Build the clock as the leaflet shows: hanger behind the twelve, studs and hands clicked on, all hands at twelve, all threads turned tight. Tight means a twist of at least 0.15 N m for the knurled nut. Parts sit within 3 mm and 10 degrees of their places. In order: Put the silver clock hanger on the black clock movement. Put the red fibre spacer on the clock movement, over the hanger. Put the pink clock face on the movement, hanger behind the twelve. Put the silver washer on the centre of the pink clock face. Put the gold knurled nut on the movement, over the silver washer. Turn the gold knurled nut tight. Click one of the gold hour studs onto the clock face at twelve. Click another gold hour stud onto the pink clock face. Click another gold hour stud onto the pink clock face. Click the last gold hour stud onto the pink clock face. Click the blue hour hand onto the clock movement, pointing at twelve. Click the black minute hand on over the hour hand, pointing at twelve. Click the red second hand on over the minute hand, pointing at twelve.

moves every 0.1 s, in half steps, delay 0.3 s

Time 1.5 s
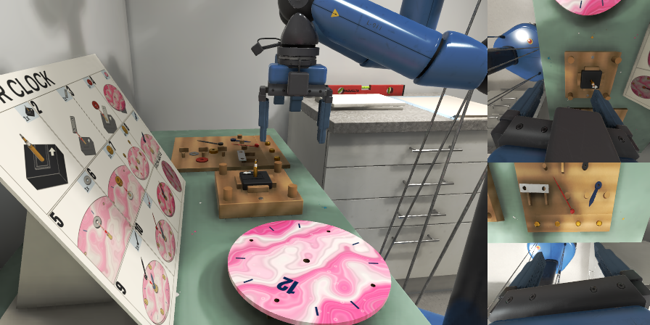C521 R529547472496600496470503595094e606513479 L523547399500600500400500505094e597510377

hold
hold
hold
R489502491504488502460 L515502494500502500500
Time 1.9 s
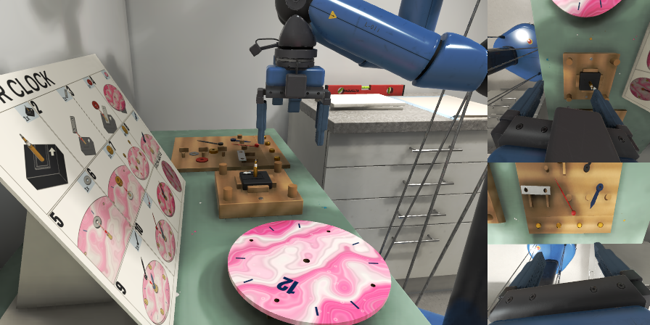C521 R528547470497600497470502595094e606513479 L522548397500600500400500505094e597510377

R468504476510474503460 L529508479500504500500
R450508462520456503460 L549514465500508500500
R441510456527440503500 L565516456500514500500
R440512457533432501460 L577516452500518500500
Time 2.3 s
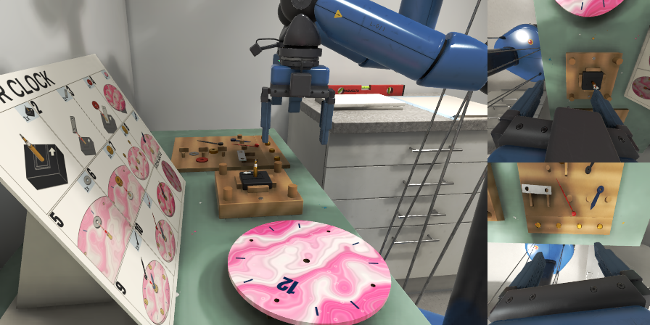C521 R527548470496600498464500593094e605513479 L525548397500600500400500506094e598511377

R442516460536428499460 L581518452500522500500
R444522464540426494467 L583520451500524500500
R447526467542430487500 L583522451499522498500
R453532469542436480500 L577522452499520498500
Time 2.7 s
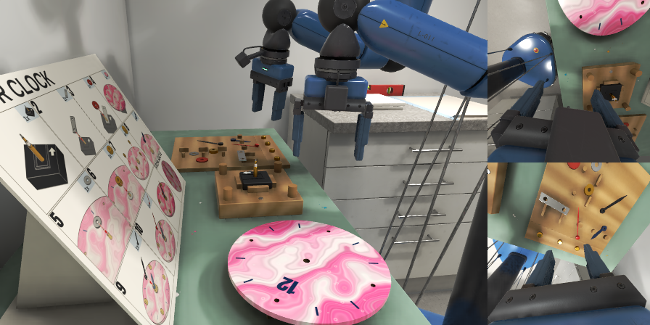C521 R513551460491598518426482565054e594511475 L540551387500600500401500517094e613513372

R461538474539446472500 L569522455500518500500
R476540483533460471500 L558520464500512500500
R487536492526472471500 L546518472499508498500
R496528498516484478500 L532512482
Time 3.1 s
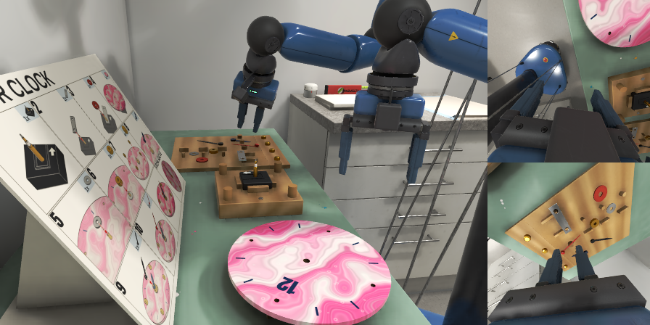C521 R504556454487591540404479518029e583507466 L555555378500600500405500532094e634511370

R500520500509492489500 L519508489
R501512502504498495500
L502502499
R500500500
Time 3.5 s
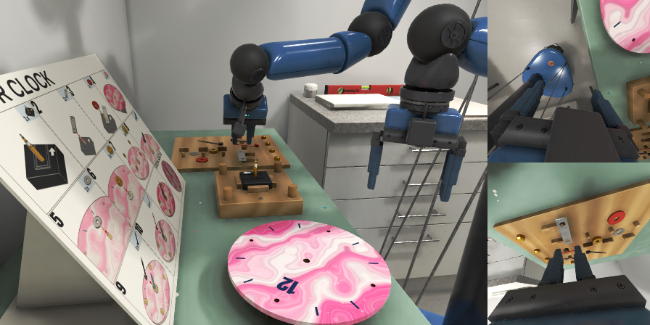C521 R500564451495582557400499492024e572501457 L566559371500600500408500538094e645508372

L502500499
hold
hold
hold
R499512498500498500500
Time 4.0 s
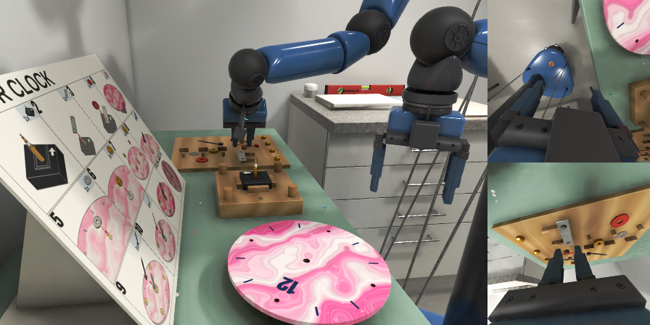C521 R500566452495582557400500492024e571500456 L567560371500600500408500538094e646508372

R499522496
R499522496
R499520498
hold
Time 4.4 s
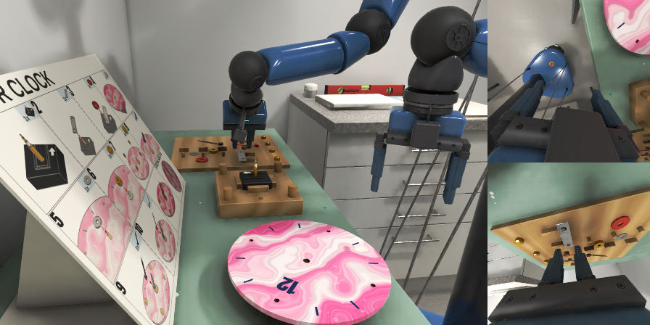C521 R500567451495582557400500491024e570500456 L567560371500600500408500538094e646508372

R500502500
hold
R500500500500500500487
hold
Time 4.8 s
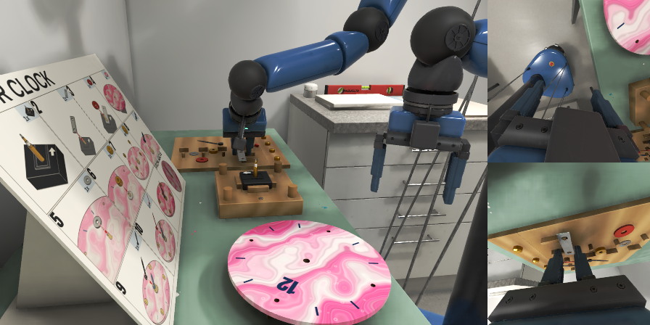C521 R500571451495582557400500491024e569499455 L567560370500600500408500538094e646508372

hold
hold
hold
hold
hold
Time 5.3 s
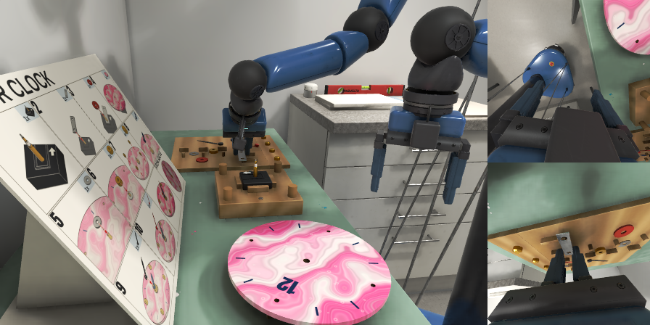C521 R500571451495582557400500491018e569499455 L567560370500600500408500538094e646508372

R500500500500500500490
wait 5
R499500498
hold
hold
hold
R500482500500498500500
R499464496500492500500
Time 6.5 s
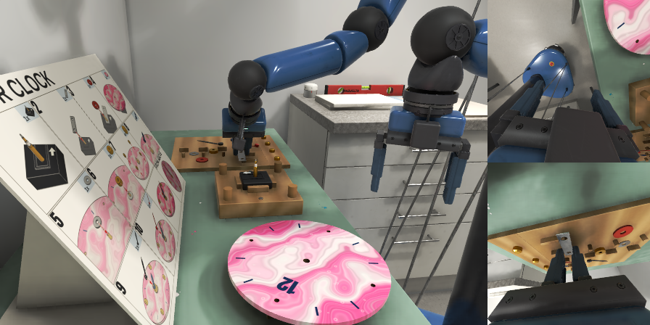C521 R499571451495582557400500491017e568499455 L567560371500600500408500538094e646508372

R496448478500472500500
R495438459500448500500
R494444443500432500500
R492458430500424500500
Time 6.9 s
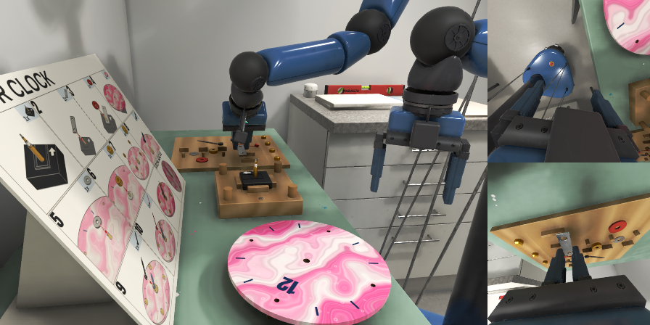C521 R499566450492582557401500485017e570500456 L567560371500600500408500538094e646508372

R491470423500420500500
R491478423500418500500
R493484421500418500500
R495488417500418500500
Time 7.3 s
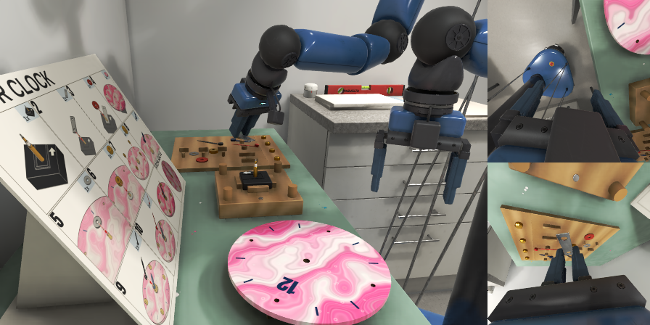C521 R498554436464582544422500437017e581505458 L567560370500600500408500538094e646508372

R497494416500422500500
R498498418500430500500
R501504426500444500500
R502508437500460500500
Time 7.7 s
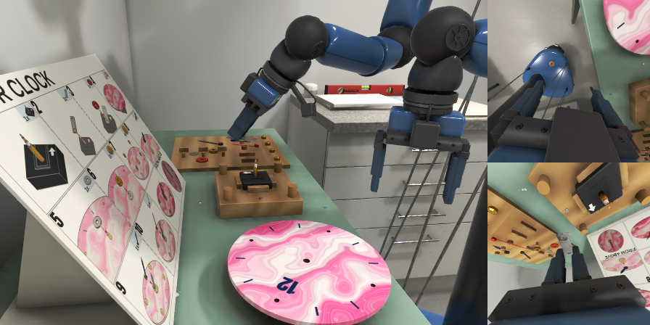C521 R496551418445582515474500404017e589508460 L567560371500600500408500538094e646508372

R500510458498476501500
R499512478497488500500
R501508492
R502502499500500500500
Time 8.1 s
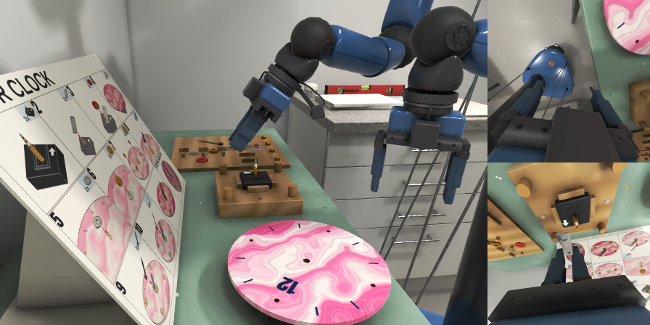C521 R497552403443582494511501401017e589508460 L567560370500600500408500538094e646508372

hold
hold
hold
R499502491
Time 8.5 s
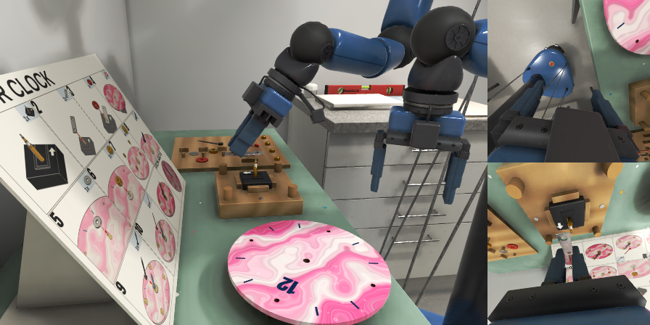C521 R497554401443582492514500401017e589508460 L567560371500600500408500538094e646508372

R497504482500498500500
R498512484
R499520491
R499526496
R500528500
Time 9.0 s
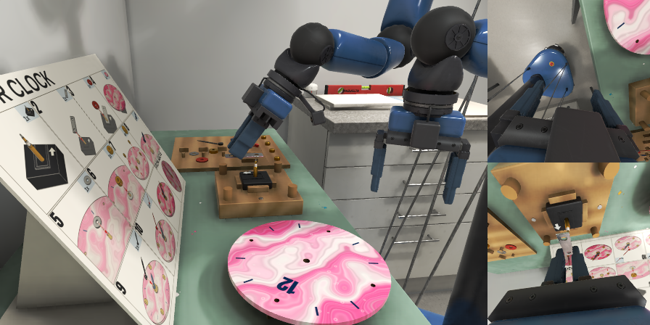C521 R496554399443582492515500401017e588508458 L567560371500600500408500538094e646508372

R501526502
R501524502
R500520500
R499512498
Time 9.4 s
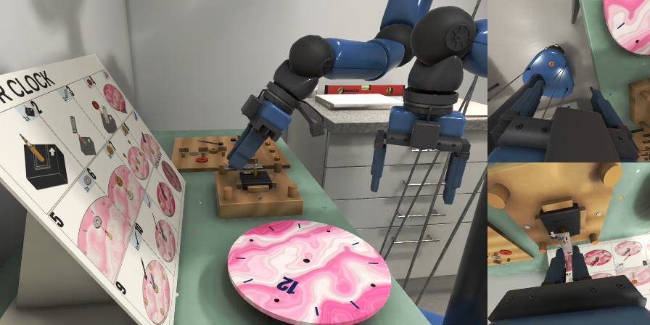C521 R496560398443582491515500401017e588507458 L567560370500600500408500538094e646508372

R500506500
hold
hold
R501502502502500499510
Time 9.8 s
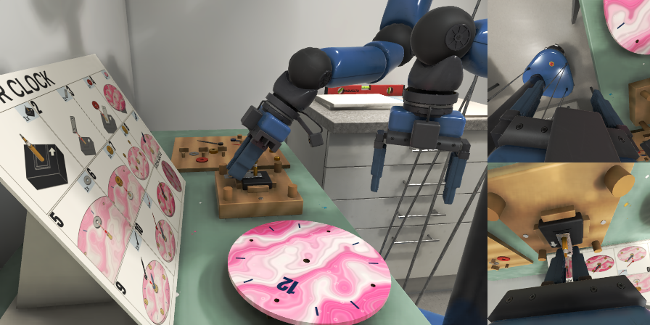C521 R496564398443582491515500401017e587507457 L567560371500600500408500538094e646508372

R500502500502500499507
hold
R500500500
hold
hold
